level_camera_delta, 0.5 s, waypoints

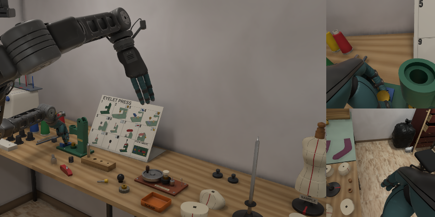R -50 259 1094, 22 88 42, 35 33 -88, 96, tips 15 -12 123, 21 106 124, 4 106 125, -13 107 122. L -518 739 1820, 29 95 -8, 4 -10 -99, 18, tips 21 -30 124, 23 -64 125, 5 -62 123, -10 -43 56. Base. Camera 784, 1 28 96, 100 -3 0

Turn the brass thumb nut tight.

R500500500 L502499500500510499485t488471487i498515495m501508497r500500500 B500500500
